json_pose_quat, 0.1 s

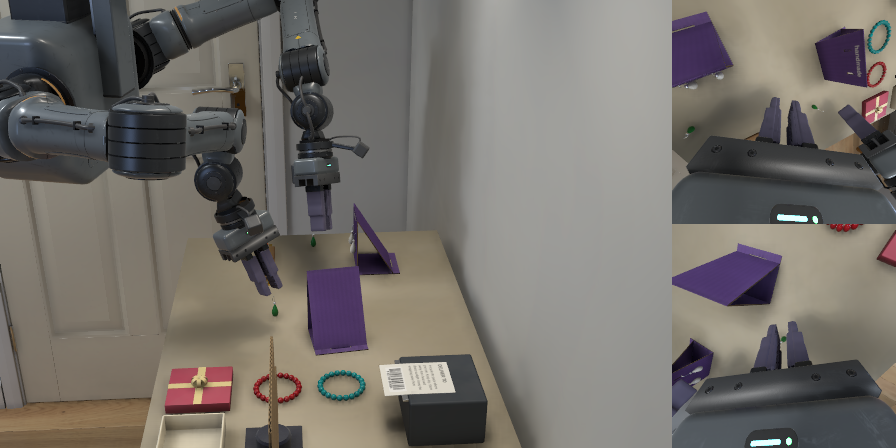R 410 -140 86, 38 -2 -93, -61 -75 -23, 14. L 467 24 131, 14 -32 -94, -24 -93 29, 14. Base. Camera 793 -1386 798, -19 89 -42, 98 20 -1
{"right": {"position": [0.410, -0.140, 0.086], "rotation": [0.059, -0.918, 0.346, -0.183], "gripper": 0.014}, "left": {"position": [0.467, 0.024, 0.131], "rotation": [0.156, 0.978, -0.109, 0.089], "gripper": 0.014}, "base": [0.000, 0.000, 0.000]}

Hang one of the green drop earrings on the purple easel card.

{"right": {"position": [0.409, -0.123, 0.089], "rotation": [0.000, -0.859, 0.493, -0.139]}, "left": {"position": [0.451, 0.074, 0.127], "rotation": [0.157, 0.955, -0.222, 0.117]}}
